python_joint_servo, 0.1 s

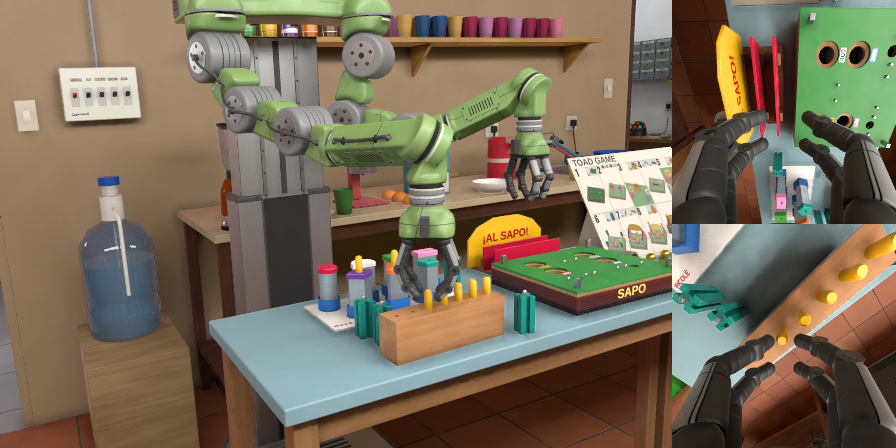R joints -17 45 17 31 142 114 109, 649 -24 917, 0 0 -100, 64 77 0, 21, tips 18 -18 147, 18 19 147, -18 19 147, -18 -19 147. L joints 41 -22 87 49 117 152 -107, 385 458 1000, 0 0 -100, 100 -5 0, 37, tips 18 27 147, 18 -26 147, -18 -26 146, -18 27 147. Torso joints 767. Base. Camera 1460 -588 1236, -88 43 -20, 45 89 -5
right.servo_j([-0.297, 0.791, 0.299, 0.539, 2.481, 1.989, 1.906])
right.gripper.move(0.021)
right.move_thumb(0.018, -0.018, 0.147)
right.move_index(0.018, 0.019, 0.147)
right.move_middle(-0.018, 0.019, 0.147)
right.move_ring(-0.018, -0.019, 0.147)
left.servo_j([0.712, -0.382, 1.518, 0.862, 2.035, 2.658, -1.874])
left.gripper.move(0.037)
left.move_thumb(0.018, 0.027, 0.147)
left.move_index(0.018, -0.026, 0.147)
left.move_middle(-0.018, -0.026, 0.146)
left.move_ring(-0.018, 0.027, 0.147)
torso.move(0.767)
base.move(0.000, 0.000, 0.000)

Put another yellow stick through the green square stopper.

right.servo_j([-0.296, 0.803, 0.256, 0.534, 2.508, 1.937, 1.934])
right.gripper.move(0.011)
right.move_thumb(0.018, -0.012, 0.147)
right.move_index(0.018, 0.013, 0.147)
right.move_middle(-0.018, 0.014, 0.147)
right.move_ring(-0.018, -0.014, 0.147)
left.move_middle(-0.018, -0.026, 0.147)
left.move_ring(-0.018, 0.026, 0.147)
